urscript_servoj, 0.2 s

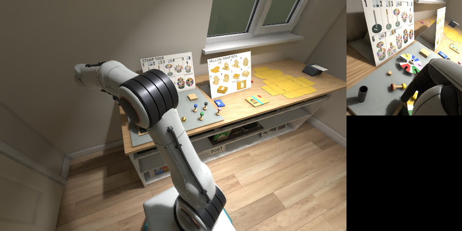R joints -22 25 84 -65 89 93, 690 99 158, 18 4 -98, 13 -99 -2, 23, tips 21 35 177, 21 98 178, 9 62 105, -14 57 94, -30 55 85. Torso joints 400. Camera 14 122 688, 62 -31 -72, -44 -90 0
servoj([-0.3778, 0.4400, 1.4700, -1.1341, 1.5513, 1.6313])
rq_move(212)
set_thumb([0.021, 0.035, 0.177])
set_index([0.021, 0.098, 0.178])
set_middle([0.009, 0.062, 0.105])
set_ring([-0.014, 0.057, 0.094])
set_little([-0.030, 0.055, 0.085])
set_torso([0.400])

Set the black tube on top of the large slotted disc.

servoj([-0.3279, 0.4566, 1.5109, -1.1102, 1.2945, 1.6945])
rq_move(211)
set_little([-0.029, 0.055, 0.085])
